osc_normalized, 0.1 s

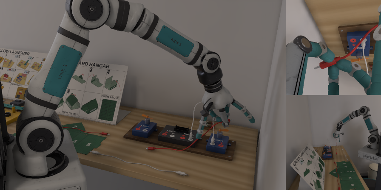R 677 -2 184, 40 0 -92, 34 93 14, 8, tips 0 -11 133, 100 -32 140, 7 10 132, -7 11 133, -89 -29 145. Base. Camera 42 -788 617, 36 87 -33, 93 -37 3

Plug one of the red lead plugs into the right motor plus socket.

[0.010, 0.014, -0.082, -0.062, 0.071, 0.171, 1.00, 0.000, 0.000, 0.000, 0.000, 0.000, 0.000, 0.000, 0.000, 0.000, 0.000, 0.000, 0.000, 0.000, 0.000, 0.000, 0.000, 0.000, 0.000]
